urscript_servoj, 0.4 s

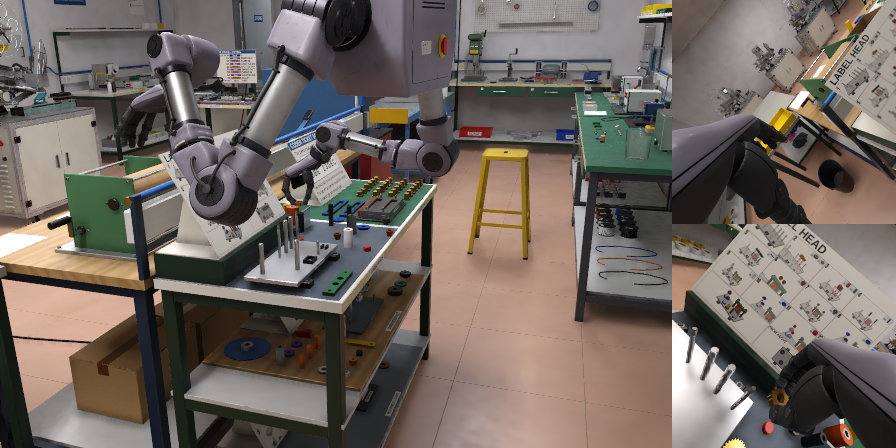R joints -11 14 114 23 -64 -15, 419 -293 951, 4 0 -100, 94 33 4, 20, tips 15 27 124, 22 63 125, 5 63 125, -12 43 56, -28 41 51. L joints 14 27 138 -160 104 -172, 438 231 1196, 13 16 -98, -99 11 -12, 96, tips 15 12 123, 26 -105 124, 5 -106 125, -16 -106 122, -40 -102 103. Torso joints 627. Base. Camera -514 1178 1424, 46 -84 -30, -88 -48 -2
servoj([-0.1999, 0.2399, 1.9960, 0.3971, -1.1197, -0.2599]) # right
rq_move(201) # right
set_thumb([0.015, 0.027, 0.124]) # right
set_index([0.022, 0.063, 0.125]) # right
set_middle([0.005, 0.063, 0.125]) # right
set_ring([-0.012, 0.043, 0.056]) # right
set_little([-0.028, 0.041, 0.051]) # right
servoj([0.2423, 0.4645, 2.4032, -2.7984, 1.8188, -2.9937]) # left
rq_move(0) # left
set_thumb([0.015, 0.012, 0.123]) # left
set_index([0.026, -0.105, 0.124]) # left
set_middle([0.005, -0.106, 0.125]) # left
set_ring([-0.016, -0.106, 0.122]) # left
set_little([-0.040, -0.102, 0.103]) # left
set_torso([0.627])
set_base([0.000, 0.000, 0.0000])

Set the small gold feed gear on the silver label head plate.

servoj([-0.1621, 0.2172, 2.0271, 0.5665, -1.2596, -0.5427]) # right
rq_move(241) # right
set_thumb([0.017, 0.046, 0.118]) # right
set_index([0.021, 0.054, 0.122]) # right
set_middle([0.005, 0.053, 0.121]) # right
servoj([0.2424, 0.4669, 2.4029, -2.7963, 1.8180, -2.9922]) # left
set_base([0.000, 0.000, 0.0001])
